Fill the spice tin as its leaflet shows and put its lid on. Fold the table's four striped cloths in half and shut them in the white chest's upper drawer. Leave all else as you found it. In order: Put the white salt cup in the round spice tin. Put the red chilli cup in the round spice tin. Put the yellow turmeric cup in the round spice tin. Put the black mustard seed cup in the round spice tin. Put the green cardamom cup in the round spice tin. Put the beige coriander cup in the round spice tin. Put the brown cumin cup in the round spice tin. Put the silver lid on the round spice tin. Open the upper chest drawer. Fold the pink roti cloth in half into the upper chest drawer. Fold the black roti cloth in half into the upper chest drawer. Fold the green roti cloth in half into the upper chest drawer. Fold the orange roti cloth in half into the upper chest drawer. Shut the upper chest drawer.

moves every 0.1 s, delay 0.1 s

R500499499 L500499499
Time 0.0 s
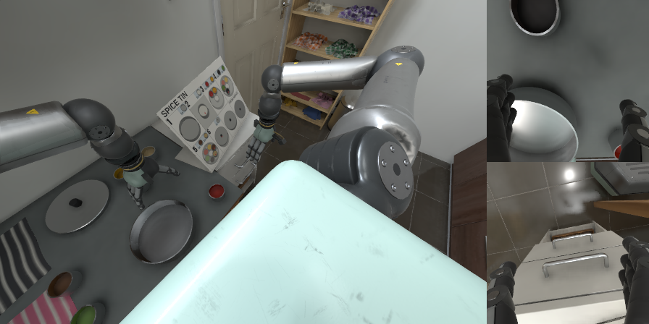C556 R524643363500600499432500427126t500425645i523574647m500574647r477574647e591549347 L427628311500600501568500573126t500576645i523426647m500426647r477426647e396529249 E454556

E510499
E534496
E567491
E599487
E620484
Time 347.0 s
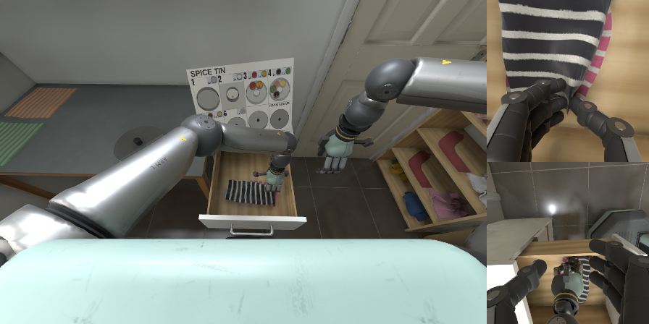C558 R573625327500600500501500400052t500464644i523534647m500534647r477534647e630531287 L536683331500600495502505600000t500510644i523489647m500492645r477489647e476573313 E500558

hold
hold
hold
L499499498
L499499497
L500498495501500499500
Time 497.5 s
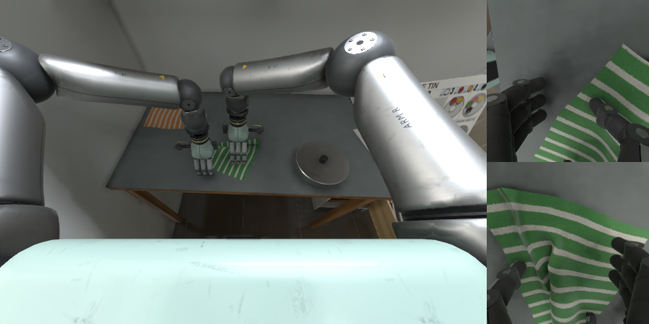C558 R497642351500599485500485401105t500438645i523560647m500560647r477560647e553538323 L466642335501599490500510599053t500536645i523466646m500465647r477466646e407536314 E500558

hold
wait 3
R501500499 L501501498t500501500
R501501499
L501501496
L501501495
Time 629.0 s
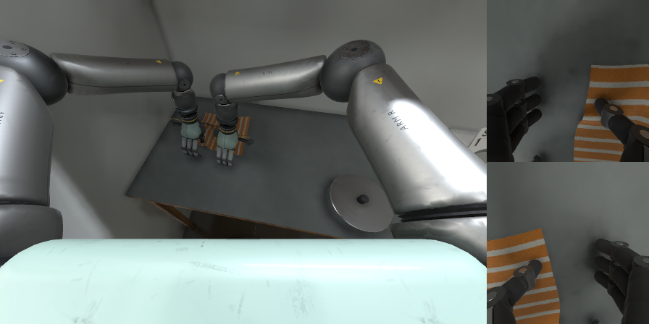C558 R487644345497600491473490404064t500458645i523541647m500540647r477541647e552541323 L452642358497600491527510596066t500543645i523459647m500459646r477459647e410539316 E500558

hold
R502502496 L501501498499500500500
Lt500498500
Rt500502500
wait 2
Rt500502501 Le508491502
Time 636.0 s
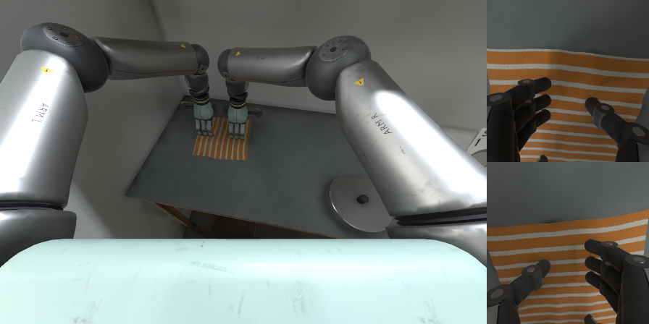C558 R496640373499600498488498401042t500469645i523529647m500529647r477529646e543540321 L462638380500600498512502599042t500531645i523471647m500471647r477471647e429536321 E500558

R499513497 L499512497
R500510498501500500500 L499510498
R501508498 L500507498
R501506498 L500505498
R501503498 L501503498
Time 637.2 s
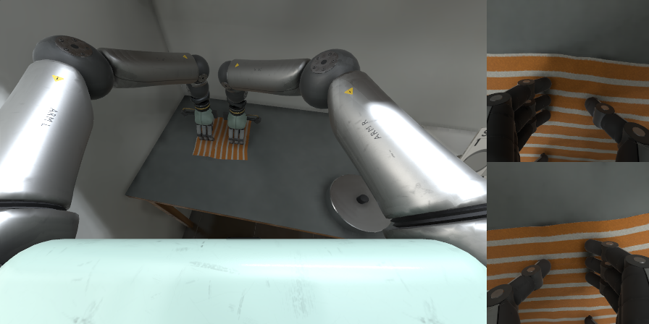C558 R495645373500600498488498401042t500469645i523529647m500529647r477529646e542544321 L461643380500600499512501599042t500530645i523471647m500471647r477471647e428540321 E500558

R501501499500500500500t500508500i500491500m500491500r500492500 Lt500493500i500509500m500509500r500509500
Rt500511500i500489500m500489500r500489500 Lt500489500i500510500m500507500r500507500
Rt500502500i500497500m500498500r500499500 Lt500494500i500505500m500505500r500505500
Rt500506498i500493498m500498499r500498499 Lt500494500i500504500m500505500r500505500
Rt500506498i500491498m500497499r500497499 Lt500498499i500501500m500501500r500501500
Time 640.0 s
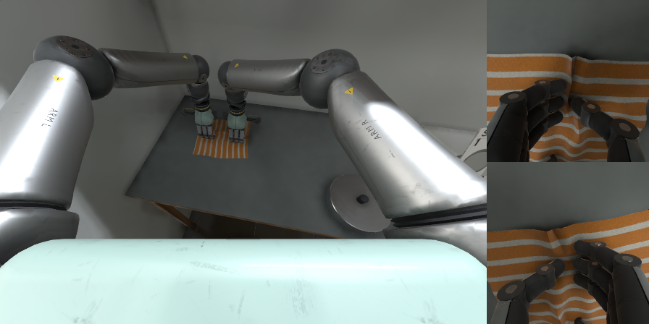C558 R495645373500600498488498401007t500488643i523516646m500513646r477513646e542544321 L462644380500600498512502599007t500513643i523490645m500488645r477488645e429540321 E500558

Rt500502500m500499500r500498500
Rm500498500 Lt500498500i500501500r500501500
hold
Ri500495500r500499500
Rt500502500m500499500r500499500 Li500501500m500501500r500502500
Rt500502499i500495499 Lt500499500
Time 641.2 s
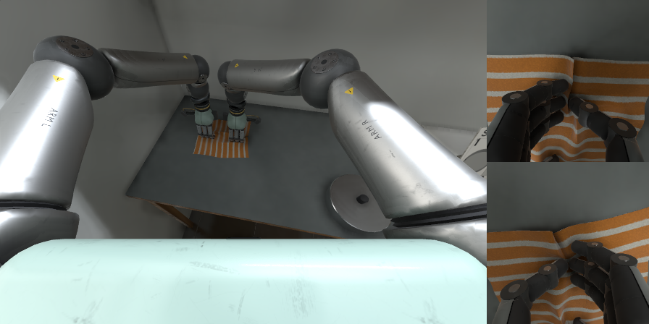C558 R495645373500600498488498401000t500492643i523513646m500509646r477509646e542544321 L462644380500600498512502599001t500510644i523491646m500491645r477489646e428540322 E500558

Lt500497500i500499501m500504499r500502500
Rm500499500 Lt500496499
Rr500499500 Lt500495499
Ri500496499
R501501499500500500500t500500501 Lr500501500
Rt500499501i500497500m500501500r500501500 Lt500495498
Lt500494497
Rt500499500
Lt500493496r500501500
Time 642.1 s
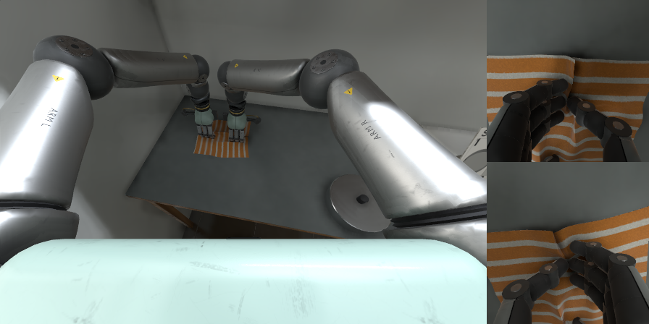C558 R495645373500600498488498401001t500490644i523512646m500509646r477509646e541544321 L462643380500600499512501599000t500508644i523491646m500490646r477490646e428540321 E500558

Rt500498501r500501501 Lt500496498
Lt500497498
Ri500498500 Lt500498499m500507497
R501500500t500495501i500503501m500505501r500505501
R501499500t500487501i500510501m500513501r500513501 L500500499
R501497499t500482500i500515500m500517501r500518500 L500499499
R501494499t500483500i500515500m500514500r500516500e499495500 L500497498
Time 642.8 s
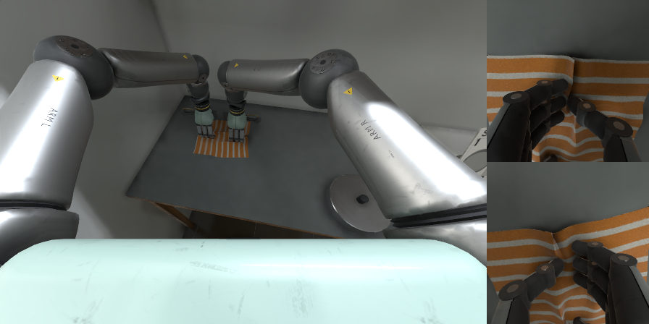C558 R495645373500600498488498401026t500478645i523521647m500522647r477522647e542544321 L461643380500600498512502599000t500508644i523491646m500491646r477490646e428539321 E500558

R501492499m500509500 L500496498
R501492499t500495500r500504500 L500495499
R501493499i500501500 L501494499
R501493500 L501492499e504495500
R501493499 L501492499
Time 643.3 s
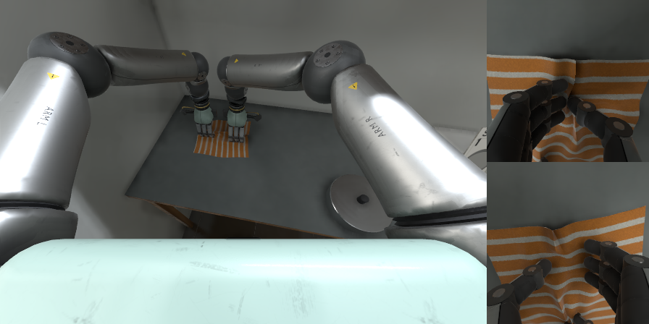C558 R496641373500600498488498401039t500471645i523528647m500528647r477528647e542541321 L461641380500600498512502599000t500508644i523491646m500491645r477490646e428537321 E500558

R501493499 L501492499
R501495499 L501495498
R501497499 L500496499
L500498499
hold
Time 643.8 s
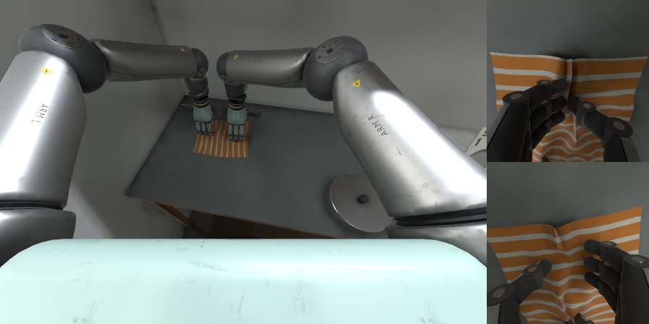C558 R496639373500600498488498401039t500471645i523528647m500528647r477528647e542539321 L461639380500600498512502599000t500508644i523491646m500491645r477490646e428536321 E500558

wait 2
L501498499
L501497499
L501494499
L501492499
L501491499
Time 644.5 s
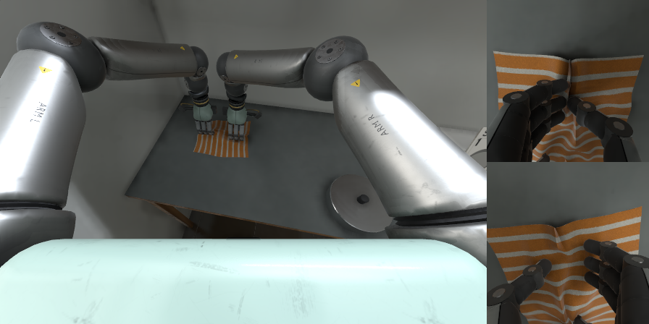C558 R496639373500600498488498401039t500471645i523528647m500528647r477528647e542539321 L462637380500600499512502599000t500508644i523491646m500491645r477490646e428535320 E500558

L501491498
L501491499
L502491499
L502493499
L501496499
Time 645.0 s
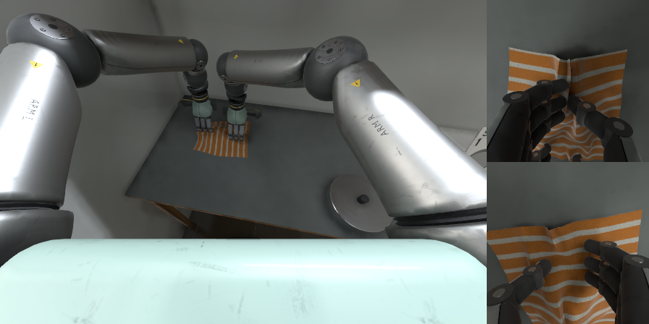C558 R496639373500600498488498401039t500471645i523528647m500528647r477528647e542539321 L462633380500600498512502599000t500508644i523491646m500491645r477490646e428532320 E500558

L500498499
hold
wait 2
R502499499
R504499499
R507499500
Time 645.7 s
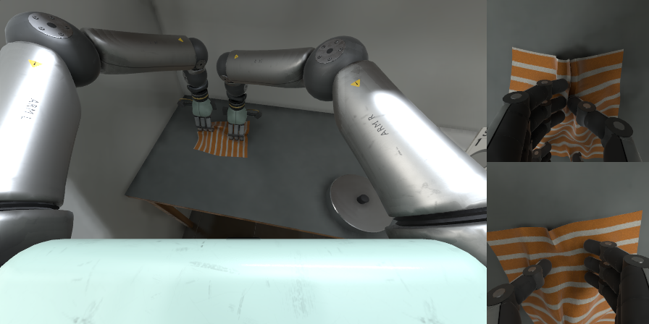C558 R496639374500600498488498401039t500471645i523528647m500528647r477528647e542539321 L462632380500600498512502599000t500508644i523491646m500491645r477490646e428532320 E500558

R510499501500499500500
R510499502
R509500501501499500500
R506503500
R503504500
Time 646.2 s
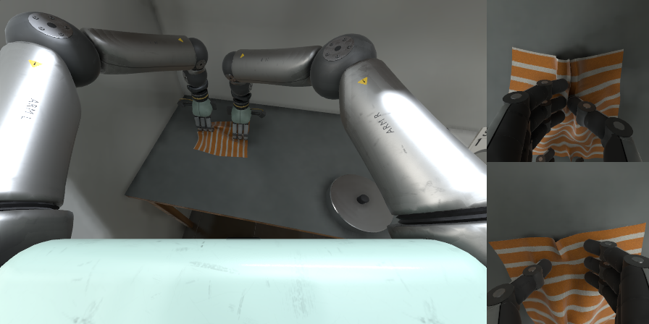C558 R500640375500600499489499401040t500471645i523528647m500528647r477528647e546539321 L462632380500600498512502599000t500508644i523491646m500491645r477490646e428532320 E500558

R501505499
R501506498
R501506498
R501505499
R501505499
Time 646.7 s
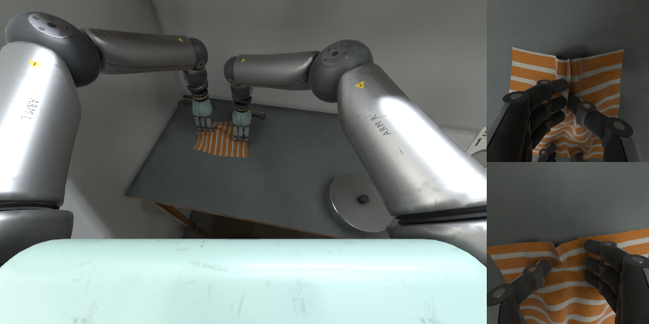C558 R500643375500600499489499401040t500471645i523528647m500528647r477528647e545541321 L462632380500600498512502599000t500508644i523491646m500491645r477490646e428532320 E500558

R501505498
R501503498
R501502499
hold
hold
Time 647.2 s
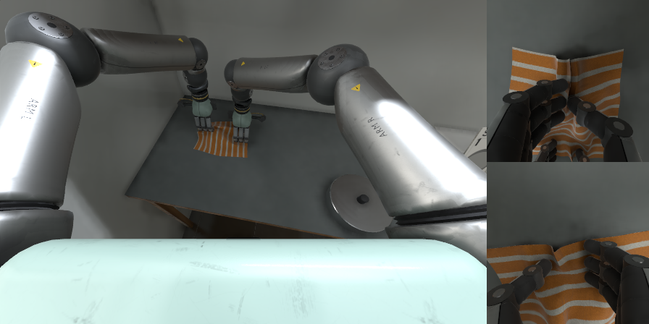C558 R500645375500600499489499401040t500471645i523528647m500528647r477528647e545543322 L462632380500600498512502599000t500508644i523491646m500491645r477490646e428532320 E500558

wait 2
Rt500504500i500496500m500496500r500496500
Rt500508500i500492500m500493500r500493500
Rt500511500i500489500m500489500r500489500
R501501500t500502499i500498499m500498499r500498499
Rt500506498i500493498m500497499r500497499
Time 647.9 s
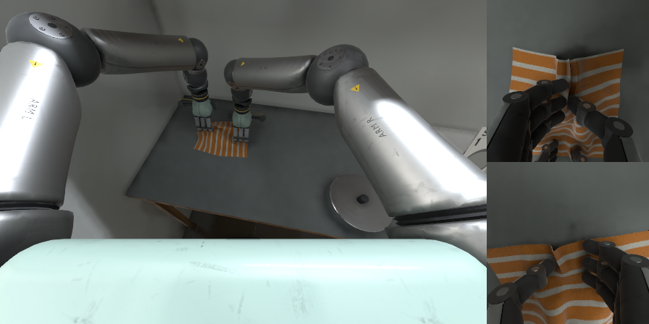C558 R500645375500600498489498401025t500478645i523524647m500521647r477520647e544543322 L462632380500600498512502599000t500508644i523491646m500491645r477490646e428532320 E500558

Rt500507498i500493498m500496499r500497499
hold
R501500500
R501500501r500498500
R501500501t500502500i500497500r500498500
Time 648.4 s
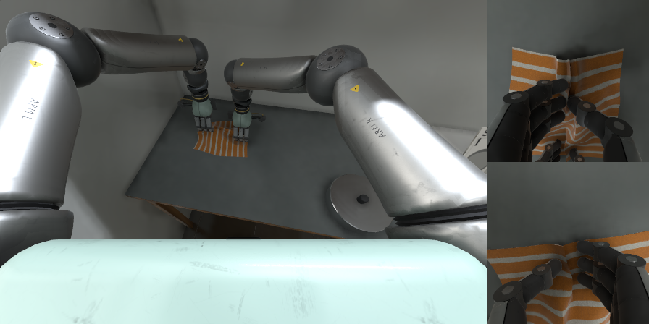C558 R500645375500600498489498401017t500485643i523518646m500519646r477518646e544543322 L462632380500600498512502599000t500508644i523491646m500491645r477490646e428532320 E500558

Rm500497500r500498500
R501500500t500502500m500496500
R501500501i500498500r500498500
Rt500502499
Ri500498500m500495499r500498500
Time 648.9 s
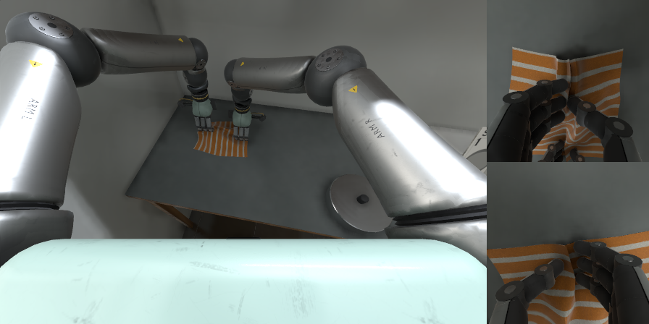C558 R500645376500600498489498401014t500487643i523515646m500518647r477515646e544543322 L462632380500600498512502599000t500508644i523491646m500491645r477490646e428532320 E500558

R501500500t500496502i500501501m500497500r500501501
R501500501
R501500500
Rm500497500
hold
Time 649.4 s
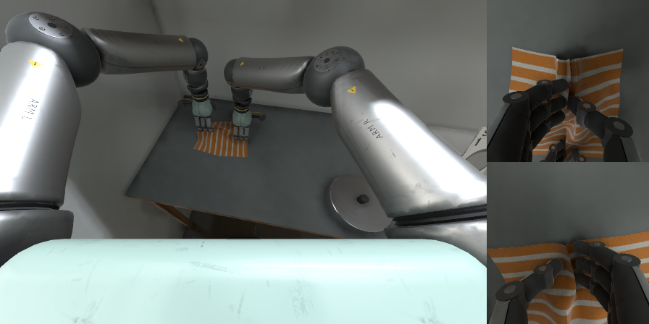C558 R500645376500600498489498401016t500483645i523516646m500517647r477516647e543543321 L462632380500600498512502599000t500508644i523491646m500491645r477490646e428532320 E500558

R501499499500500500500
Rm500496499
hold
Rm500499500
Rt500499500m500501500
Rt500504500i500497500m500497500r500496500
R501500499i500495500r500495500
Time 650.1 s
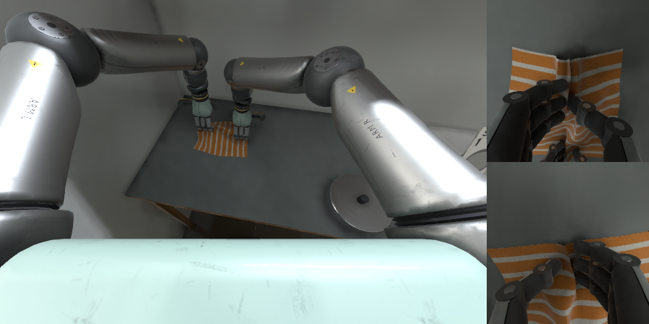C558 R500645376500600498489498401013t500483645i523516646m500514646r477515647e543543321 L462632380500600498512502599000t500508644i523491646m500491645r477490646e428532320 E500558

hold
R501501499t500503499i500499500m500499500r500497499
Rt500506498i500498499m500497499r500496499
R501501500t500507497i500498499m500497499r500495498
hold
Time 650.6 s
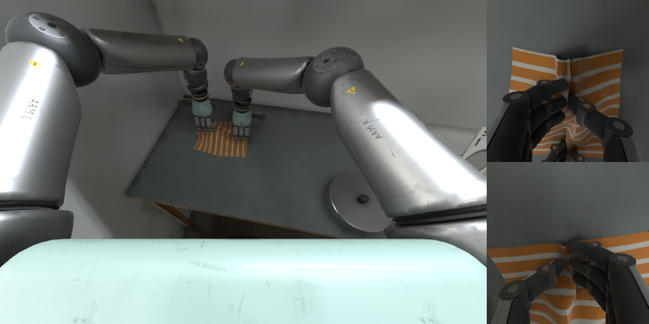C558 R500645377500600498490498401002t500490644i523511646m500510646r477512646e543544321 L462632380500600498512502599000t500508644i523491646m500491645r477490646e428532320 E500558

R501500500t500503499r500496499
Ri500498500
Rm500498500
R501499499
Rr500499500
R501500499
hold
Rt500500501m500499500r500501500
Rt500502500i500500501m500496498r500501501
hold
Rr500501501
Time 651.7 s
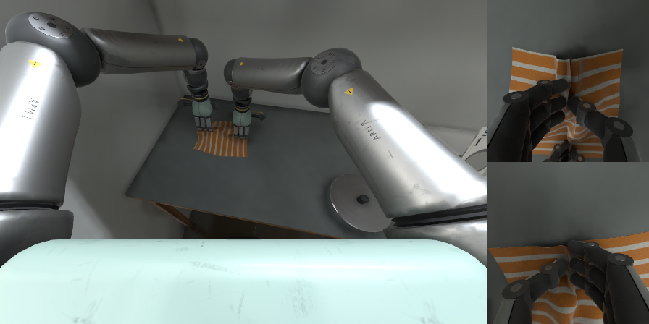C558 R500645377500600498489498401000t500492644i523509646m500510646r477509646e542544321 L462632380500600498512502599000t500508644i523491646m500491645r477490646e428532320 E500558

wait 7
R501499499m500493497
R501498498
R501496498
R501493498501500500500
R501491497
R501491496 L500498499
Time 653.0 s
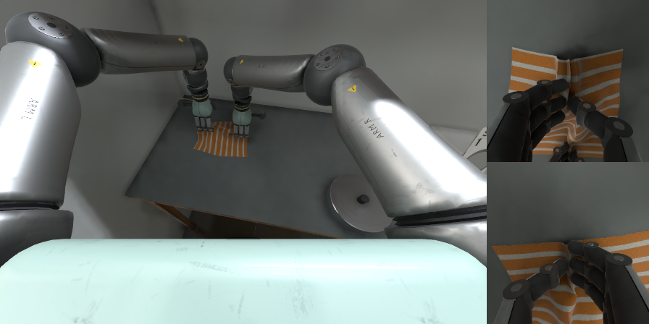C558 R501642377500600499489499401000t500492644i523509647m500509646r477509647e544542321 L462632380500600498512502599000t500508644i523491646m500491645r477490646e428532320 E500558

R501490496
R501489496 L500498500
R501489496 L500498500501500500500
R501490495 L500497500
R501489495501501500500
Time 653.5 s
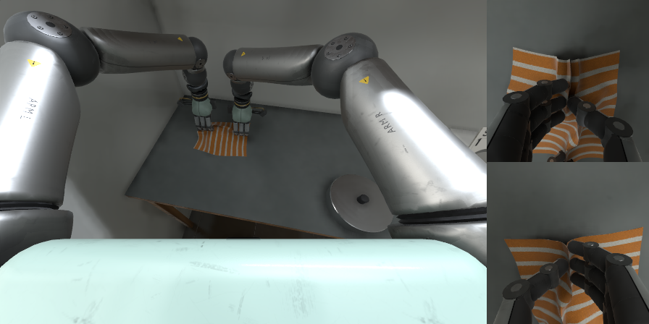C558 R501637375500600499489499401000t500492644i523509647m500509646r477509647e546538321 L462632381500600499512501599000t500508644i523491646m500491645r477490646e428532320 E500558

R501489495 L501497500
R501490495
R501490495 L500498500501500500500
R501492496500501500500
R500495497 L500498499
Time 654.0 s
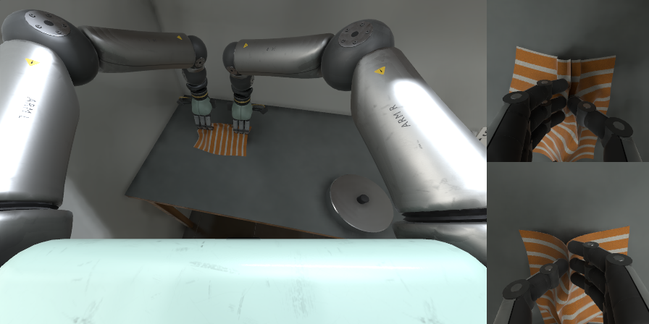C558 R501632374500600500488500401000t500492644i523509647m500509646r477509647e549534321 L462631381500600500512500599000t500508644i523491646m500491645r477490646e427531320 E500558

hold
hold
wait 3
R502498498 L501497499
R504494498 L503494498
R506489498 L505490498
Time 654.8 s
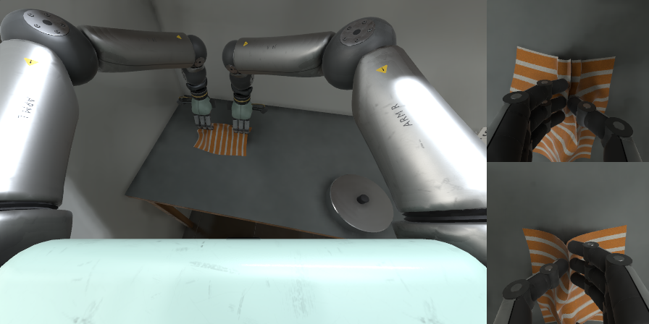C558 R501631373500600500488500401000t500492644i523509647m500509646r477509647e550533321 L462630381500600500512500599000t500508644i523491646m500491645r477490646e428531319 E500558

R507486498501500500500 L507486498501500500500
R509485498 L508484498
R510484497501500500500 L509484497501500500500
R510483496 L510484496501500500500
R512483494501500500500 L511483495501500500500
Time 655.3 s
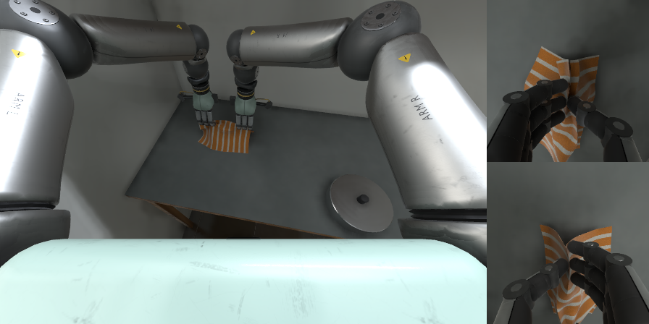C558 R505624373500600502488502401000t500492644i523509647m500509646r477509647e555527320 L466623381500600501512499599000t500508644i523491646m500491645r477490646e428526319 E500558

R514484493502500500500 L513483494502500500500
R516484492503500500500 L516483492502500500500
R517484490 L517483491503500500500
R517483490502500500500 L517483490
R516484491503500500500 L516484490502500499500
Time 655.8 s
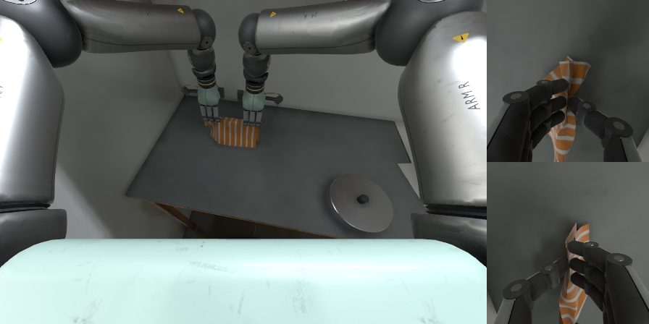C558 R513616369500600505488505401000t500492644i523509647m500509646r477509647e568520318 L474614377500600506512494599000t500508644i523491646m500491645r477490646e429521317 E500558

R516484490503499499500 L516484489503499499500
R515484487503499499500 L514484486503499500500
R514483483503498499500 L514483481504498500500
R514484480504498500500e522486489 L513484477504497500500
R513484479504497500500 L512484475504497500500
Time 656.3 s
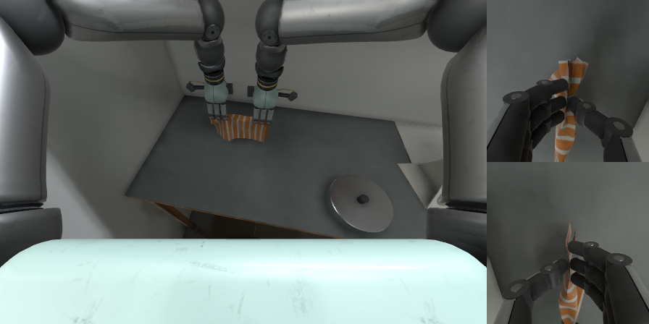C558 R521607363501599511490512401000t500492644i523509647m500509646r477509647e580513313 L482606370501599511510488599000t500508644i523491646m500491645r477490646e426515314 E500558

R513485478504497499500 L511484474505497499500e495487493
R512485478504497499500 L511485474505497499500e498480490
R512485479504497500500 L511485474504497500500e502480490
R512484479505497500500e519486484 L512484474504497500500e503484492
R512485479505497500500e515482482 L512485475504497500500
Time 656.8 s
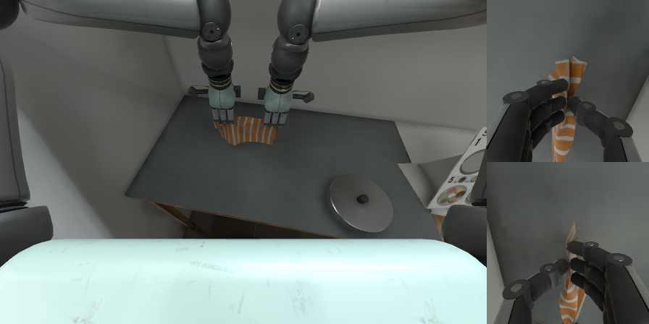C558 R528599352500598520496520402000t500492644i523509647m500509646r477509647e592506306 L488598357500598520504480598000t500508644i523491646m500491645r477490646e425506310 E500558

R510487481503497499500e513485484 L510487479504498500500m500506498
R508489485502498499500e511492488 L507490482503498500500e505488494
R505493491501499500500e508496493 L504493489e505488493
R502497495 L502497494e504491495
R500499498 Le502496498
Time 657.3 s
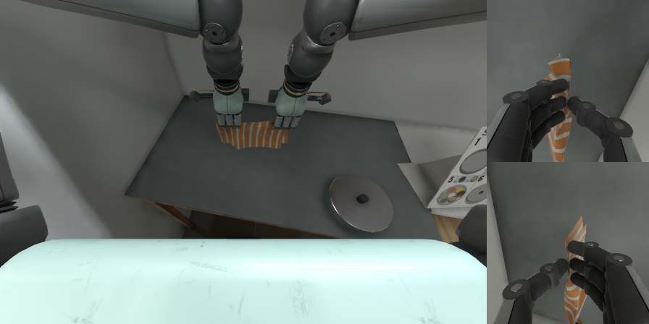C558 R532594345500597525500525403000t500492644i523509647m500509646r477509647e597501300 L492592349500597526500474597000t500508644i523491646m500492645r477490646e427500306 E500558

hold
R499499499501500500500
hold
R500499499
hold
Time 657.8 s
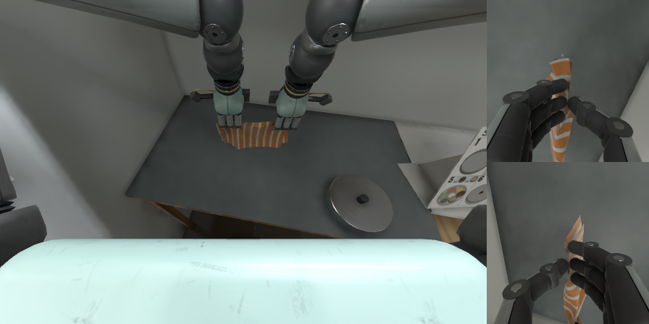C558 R532594345500597526500526403000t500492644i523509647m500509646r477509647e598501300 L493592348500597525500475597000t500508644i523491646m500492645r477490646e427499306 E500558

hold
hold
R498499499 L499499499
hold
R499499499 L499499499
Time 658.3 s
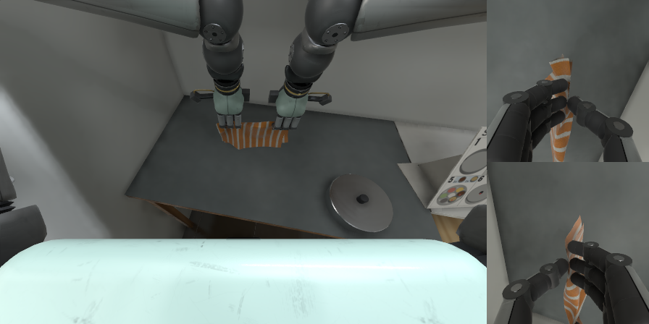C558 R532594345500597526500526403000t500492644i523509647m500509646r477509647e597501300 L492592348500597525500475597000t500508644i523491646m500492645r477490646e427499306 E500558

hold
hold
B499498499
B494491497
L500499499501500500500 B487481495
L503498497 B481471492
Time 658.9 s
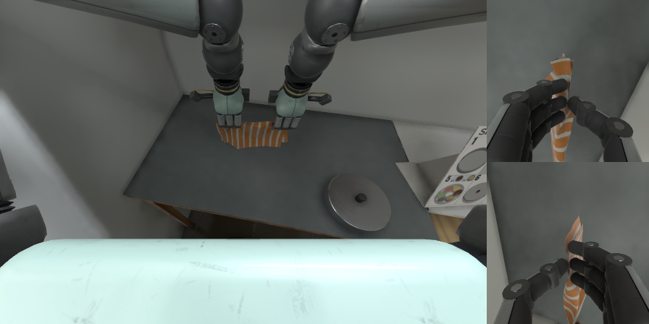C558 R532594345500597525500525403000t500492644i523509647m500509646r477509647e599501298 L493593348500597525500475597000t500509644i523491646m500492645r477490646e428499305 E500558

B475462489
B470454486
B468450485
B466447484
B464446484
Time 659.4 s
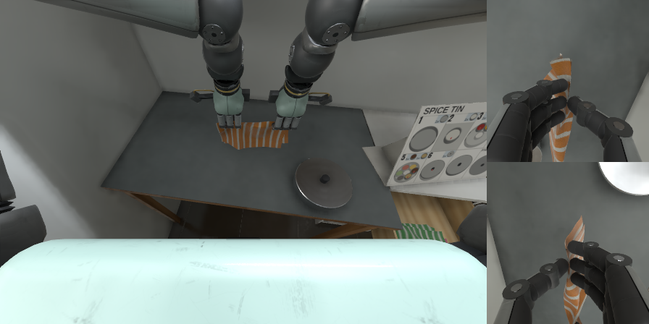C558 R532594345500597526500526403000t500492644i523509647m500509646r477509647e597501300 L492592348500597526500474597000t500508644i523491646m500492645r477490646e427499306 E500558

B465447485
R500499498 B467450485
B469454486
B473459487
B479467490
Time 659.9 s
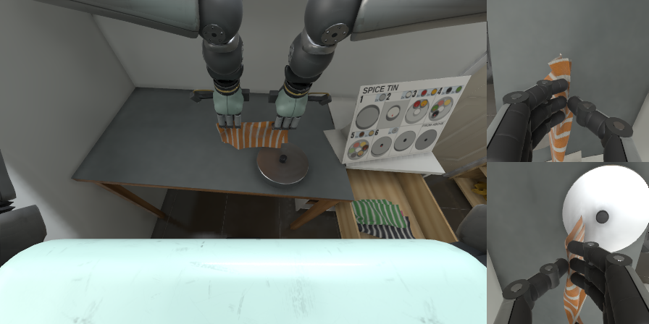C558 R532594345500597526500526403000t500492644i523509647m500509646r477509647e596501300 L492592349499597526500474597000t500508644i523491646m500492645r477490646e426499306 E500558

B484476493
B490486496
B497494498
B500495500
B499488501
